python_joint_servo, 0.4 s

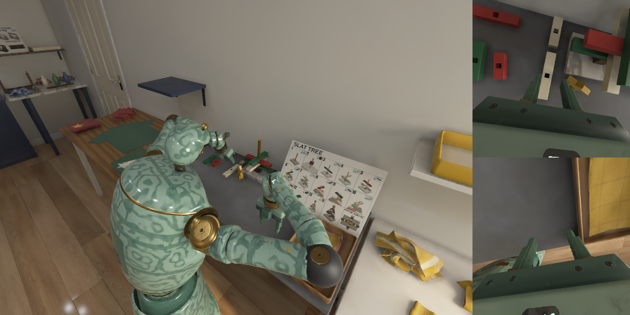R joints 140 65 -105 139 -107 108 -155, 393 -247 102, 0 0 -100, 21 -98 0, 59. L joints 129 53 -102 131 103 -103 123, 537 227 97, 48 11 -87, 22 -98 0, 37. Torso joints 139. Base. Camera -44 -625 789, 50 67 -55, 80 -60 -1
right.servo_j([2.438, 1.140, -1.833, 2.429, -1.862, 1.883, -2.699])
right.gripper.move(0.059)
left.servo_j([2.243, 0.933, -1.777, 2.283, 1.805, -1.800, 2.147])
left.gripper.move(0.037)
torso.move(0.139)
base.move(0.000, 0.000, 0.000)

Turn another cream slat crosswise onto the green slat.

right.servo_j([2.439, 1.140, -1.833, 2.429, -1.862, 1.884, -2.698])
left.servo_j([2.150, 0.960, -1.808, 2.312, 1.670, -1.758, 2.156])
